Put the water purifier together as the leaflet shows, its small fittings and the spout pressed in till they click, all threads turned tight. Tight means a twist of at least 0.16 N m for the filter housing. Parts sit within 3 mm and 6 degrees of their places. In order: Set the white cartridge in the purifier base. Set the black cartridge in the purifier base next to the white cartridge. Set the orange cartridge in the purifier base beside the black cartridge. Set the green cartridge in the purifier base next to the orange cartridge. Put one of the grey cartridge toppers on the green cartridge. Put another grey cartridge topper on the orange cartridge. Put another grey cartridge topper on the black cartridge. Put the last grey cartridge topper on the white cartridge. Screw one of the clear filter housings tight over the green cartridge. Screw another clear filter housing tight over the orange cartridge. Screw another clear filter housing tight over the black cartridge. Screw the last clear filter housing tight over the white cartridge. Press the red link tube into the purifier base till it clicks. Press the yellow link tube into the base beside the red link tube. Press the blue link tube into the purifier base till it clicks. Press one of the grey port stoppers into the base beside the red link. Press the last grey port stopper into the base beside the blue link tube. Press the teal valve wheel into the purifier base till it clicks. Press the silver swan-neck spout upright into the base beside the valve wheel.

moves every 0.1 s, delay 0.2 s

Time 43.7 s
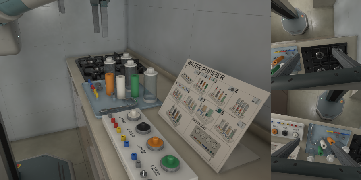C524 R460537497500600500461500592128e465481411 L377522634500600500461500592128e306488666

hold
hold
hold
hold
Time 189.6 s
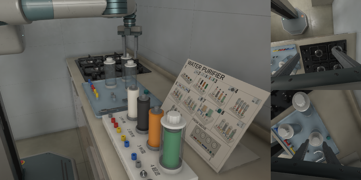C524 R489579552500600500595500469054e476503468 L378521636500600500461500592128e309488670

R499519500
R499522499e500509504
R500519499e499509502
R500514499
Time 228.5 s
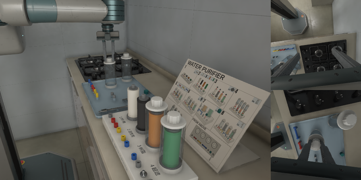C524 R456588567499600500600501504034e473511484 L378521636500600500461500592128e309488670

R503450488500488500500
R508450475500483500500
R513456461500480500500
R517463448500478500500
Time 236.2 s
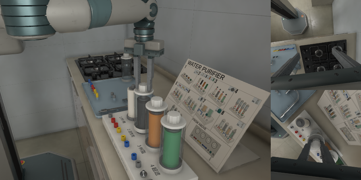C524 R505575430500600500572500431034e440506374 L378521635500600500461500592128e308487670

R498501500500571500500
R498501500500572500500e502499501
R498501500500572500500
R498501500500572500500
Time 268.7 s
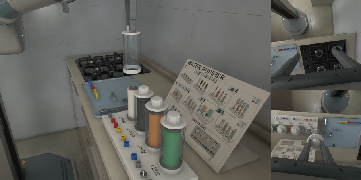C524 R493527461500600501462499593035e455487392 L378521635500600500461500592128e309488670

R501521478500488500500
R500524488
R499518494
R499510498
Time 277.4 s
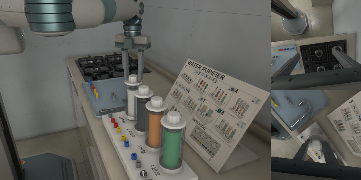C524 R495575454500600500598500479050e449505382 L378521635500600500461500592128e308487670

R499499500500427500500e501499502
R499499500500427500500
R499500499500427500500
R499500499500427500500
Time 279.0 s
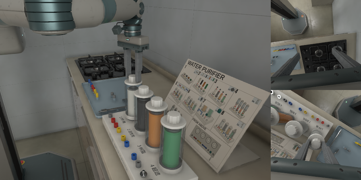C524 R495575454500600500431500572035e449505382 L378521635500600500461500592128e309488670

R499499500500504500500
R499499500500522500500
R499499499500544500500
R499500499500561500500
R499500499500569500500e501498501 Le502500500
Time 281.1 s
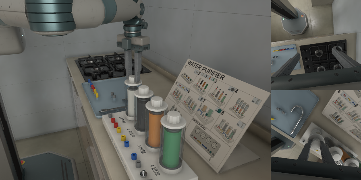C524 R495576454500600500553500415034e449505382 L378521635500600500461500592128e309488670

R499500500500573499500
R499500500500573499500
R499500500500573499500
R499500500500573499500e501499501 Le502500500
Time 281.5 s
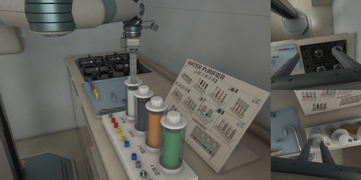C524 R495576454500600500486500401034e449505382 L378521635500600500461500592128e309488670

R499500500500573499500
R499500499500573499500
R499500499500573499500
R499500499500569499500
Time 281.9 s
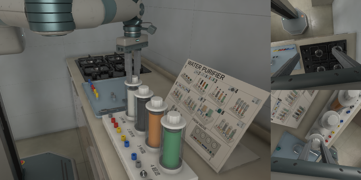C524 R495576454500600500419500441034e449505382 L378521635500600500461500592128e309488670

R499499500500551500500
hold
R499499500
hold
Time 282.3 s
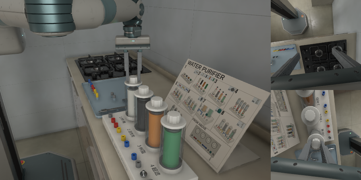C524 R495576454500600500400500506034e449506382 L378521635500600500461500592128e309488670

hold
hold
R499499499500501500515
hold
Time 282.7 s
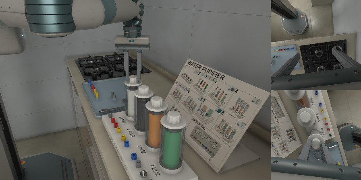C524 R495576454500600500401500512034e449506382 L378521635500600500461500592128e309488670

hold
hold
R499499500500488500500e502497502
R499499500500466500500
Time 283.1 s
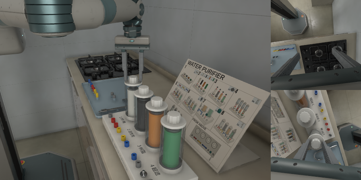C524 R495576454500600500401500513049e449506382 L378521635500600500461500592128e309488670

R499499500500446499500
R499500500499434499500
R499500499499430499500e501499502 Le501501500
R499499499499428500500
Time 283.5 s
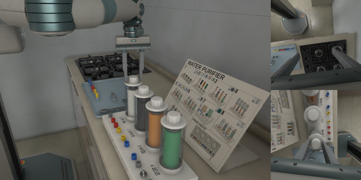C524 R495576454501600500409500458049e449506382 L378521635500600500461500592128e308487670

R499499500500427500500
R499498500500427500500
R499499500500427500500
R499499499500427500500e501498502 Le501499500
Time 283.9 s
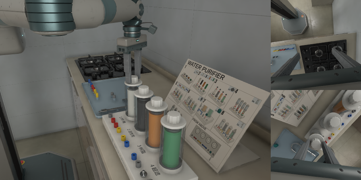C524 R495576454501600500457500410049e449506382 L378521635500600500461500592128e308487670

R499499499500427500500
R500499499500427500500
R499499500500427500500
R499500500499427500500
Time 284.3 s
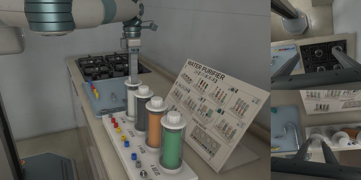C524 R495576454500600500544500410049e449505382 L378521635500600500461500592128e308487670

R499499500499427500500e501499503
R499499500499427500500
R499499499500427500500
R499499500500427500500
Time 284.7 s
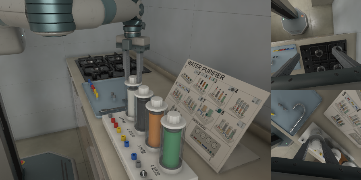C524 R495576454501600500592499460049e449505382 L378521635500600500461500592128e308487670

R499499499500427500500e500500501
R499499499500427500500
R499499499500428500500
R499499500499428500500e501498502
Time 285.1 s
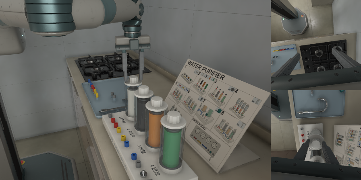C524 R495576454501600500593499538049e449506382 L378521635500600500461500592128e308487670

R499499500499427500500
R499499500499427500500
R499499500499427500500
R499499499500427500500
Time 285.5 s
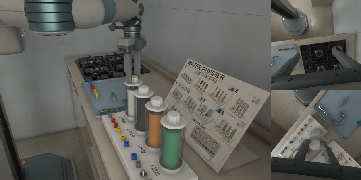C524 R495576454501600500538500593049e449505382 L378521635500600500461500592128e308487670

R499499499500427500500e501498502 Le503500500
R499500499500427500500
R499500500499439500500
R499499500499460500500
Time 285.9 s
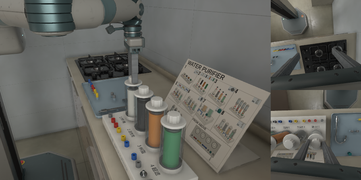C524 R495576454501600500460500592049e449505382 L378521635500600500461500592128e308487670

hold
hold
R499499499500498500460
R499499499500500500460
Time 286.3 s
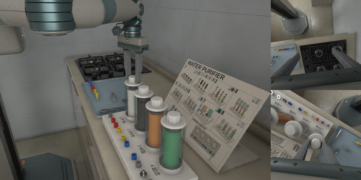C524 R495576454501600500431501572049e449505382 L378521635500600500461500592128e308487670

R499499499500500500460
R499499500500500500490
R499499500500512500490
R499499500501534500490
R499500500501554500500
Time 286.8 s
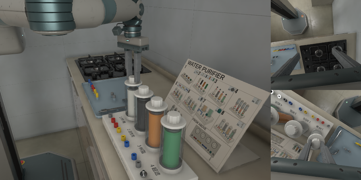C524 R495576454500600500432501573035e449505382 L378521635500600500461500592128e308487670

R499500500501566500500e501499501 Le503500500
R499500500501570500500
R499500500501572499500
R499500500501573499500
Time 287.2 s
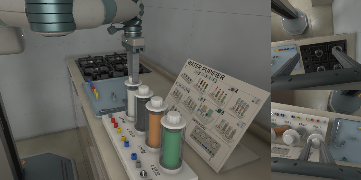C524 R495576454500600499489501599035e449505383 L378521635500600500461500592128e309488670

R499500500501573499500
R499500500501573499500e500499500 Le503500500
R499500500501573499500
R499500500500573499500
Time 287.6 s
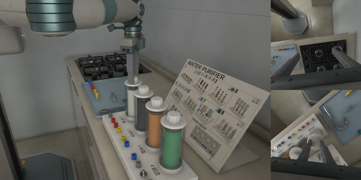C524 R495576454500600499555501583035e449506383 L378521635500600500461500592128e309488670

R499500500500573499500
R499500500500573499500
R499500500500573499500e500499500 Le503500500
R499500500500573499500
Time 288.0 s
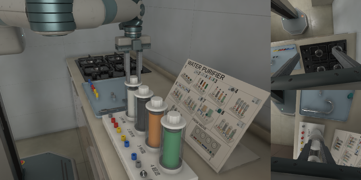C524 R495576454499600500600501508035e449506383 L378521635500600500461500592128e309488670

R499500500500573499500
R499500500500573499500
R499500500499573499500e500500501
R499500500499573499500
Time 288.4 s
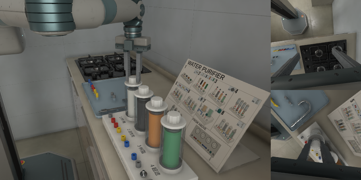C524 R495576454499600500575501434035e449506382 L378521635500600500461500592128e309488670

R500500500499573499500
R500500500499573499500
R500500500499573499500e502499502 Le501500500
R499500499499573500500
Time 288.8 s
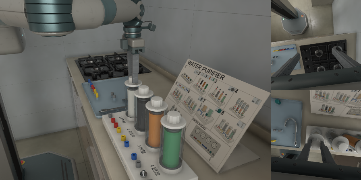C524 R495577454500600501515501401035e449506382 L378521635500600500461500592128e309488670

R499500499499573500500
R499500499499573500500
R499500499499573500500e503500503
R499500499500573500500
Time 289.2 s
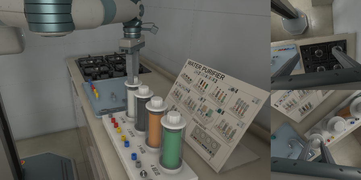C524 R495577454500600501440501420035e449506382 L378521635500600500461500592128e309488670

R499500499500573500500
R499500500500561500500
R499499500500540500500
hold
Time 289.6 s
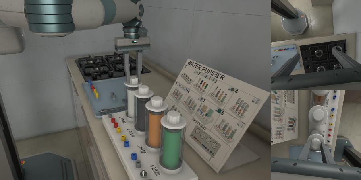C524 R495577454501600500401501487035e449506382 L378521636500600500461500592128e309488670

hold
hold
R499499499
R499499499500500500514
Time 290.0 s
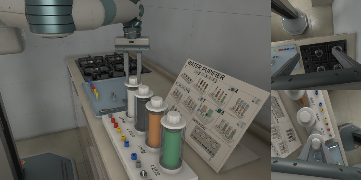C524 R495577454501600500401501512035e449507382 L378521635500600500461500592128e309488670

hold
hold
hold
R499499500500496500500e502496502 Le501500500
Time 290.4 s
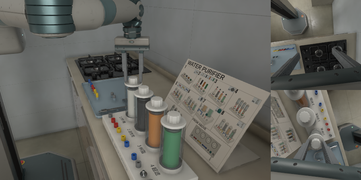C524 R495577454501600500401501513049e449507382 L378521635500600500461500592128e309488670

R499499500500478500500
R499499500500457500500
R499499500500440500500
R499499500500432500500
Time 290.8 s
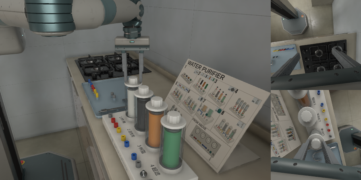C524 R495577454500600500400500494049e449506382 L378521635500600500461500592128e309488670

R499499499499429500500e503500502
R499500499499428500500
R499500499499428500500
R499500500500428500500e502499501
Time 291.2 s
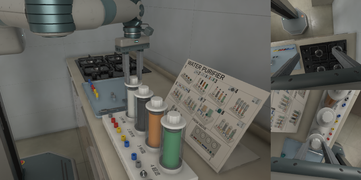C524 R495577454500600500439500421049e449506382 L378521635500600500461500592128e309487670

R499499500500428500500
R499499500500428500500
R499499499500428500500
R499499499500428500500e501499501 Le502501500
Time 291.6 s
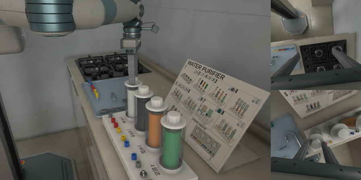C524 R495577454500600500504500400049e449506382 L378521635500600500461500592128e308487670

R499499499500427500500
R499499500500427500500
R499499500500428500500
R499499500500428500500e502500502
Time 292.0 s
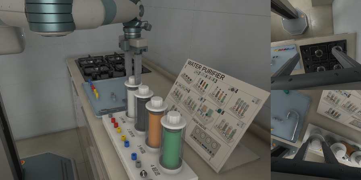C524 R495577454500600500574500433049e449506382 L378521635500600500461500592128e308488670

R499499499500428500500
R499499499499428500500
R499499499499428500500e502498502 Le501500500
R499499500499428500500
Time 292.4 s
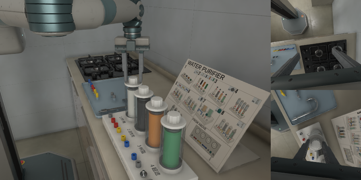C524 R495577454501600500600499505049e449506382 L378521635500600500461500592128e308487670

R499499500500428500500
R499499500500427500500
R499499499500427500500
R499499499500428500500e502498502 Le503500500
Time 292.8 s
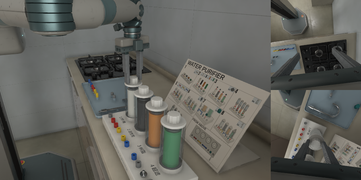C524 R495577454501600500567500575049e449506382 L378521635500600500461500592128e308487670

R499499500499428500500
R499499500499428500500
R499499500499428500500
R499500499500431500500
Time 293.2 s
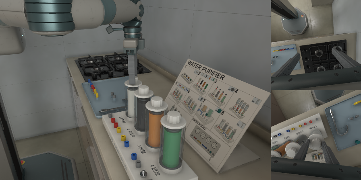C524 R495577454501600500484500599049e449505382 L378521635500600500461500592128e309488670

R499500499500450500500
R499499499500471500500
hold
R499499500500496500460
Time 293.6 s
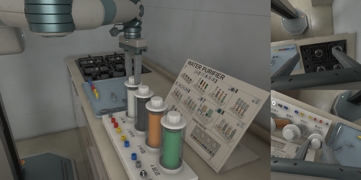C524 R495577454500600500438500578049e449506382 L378521635500600500461500592128e309488670

R499499500500499500460
R499499500500500500460
R499499500500500500490
R499499500500504500490
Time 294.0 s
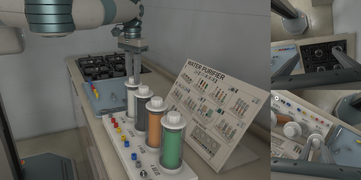C524 R495577454500600500435500576035e449506382 L378521635500600500461500592128e309488670

R499499500500522500490e502498502
R499499500500543500500
R499500500500559500500
R499500500500567500500e502498502 Le501500500
R499500500500570500500
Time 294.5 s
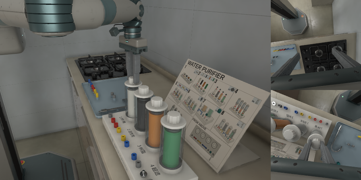C524 R495577454500600500457500590035e449506382 L378521635500600500461500592128e308487670

R499500500500571500500
R499500500500571500500
R499500500500571500500
R499500499501571499500e502500501
